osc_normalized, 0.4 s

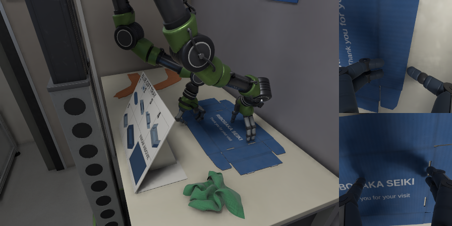R 523 -110 28, 0 0 -100, 0 -100 0, 124, tips 0 -72 145, 12 70 146, -12 70 146. L 341 24 18, 18 0 -98, -98 0 -18, 41, tips 0 30 130, 12 -29 131, -12 -29 131. Base. Camera -4 -782 625, 24 81 -53, 95 -30 -4

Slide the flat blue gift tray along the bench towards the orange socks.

[0.000, -0.001, -0.031, 0.000, 0.000, 0.000, -0.98, 0.000, 0.000, 0.000, 0.000, 0.000, 0.000, 0.000, 0.000, 0.000, 0.000, 0.000, 0.000, 0.000, 0.000, 0.000, 0.35, 0.000, 0.000, 0.000, 0.000, 0.000, 0.000, 0.000, 0.000, 0.000, 0.000, 0.000, 0.000]
